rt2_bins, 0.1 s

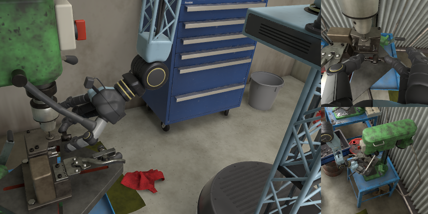R 166 774 70, 1 83 -56, 100 0 1, 54, tips 0 -39 176, 30 94 176, 0 38 178, -30 94 176. Camera -452 854 549, 73 -42 -54, -46 -89 7

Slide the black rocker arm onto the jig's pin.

0 122 130 128 129 126 131 189 128 128 128 128 128 128 128 128 128 128 128 128
